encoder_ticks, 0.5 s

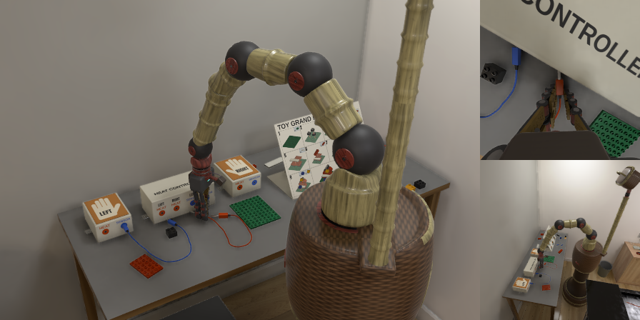R joints 35 47 38 71 1 24 -17, 527 -343 22, 0 0 -100, -31 -95 0, 15. Torso joints 400. Base. Camera 137 1182 1207, 14 -84 -52, -99 -16 0
2444,2582,2481,2851,2055,2325,1851,15,400,0,0,2048

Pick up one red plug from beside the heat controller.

2431,2490,2497,2928,2055,2324,1884,0,400,0,0,2048
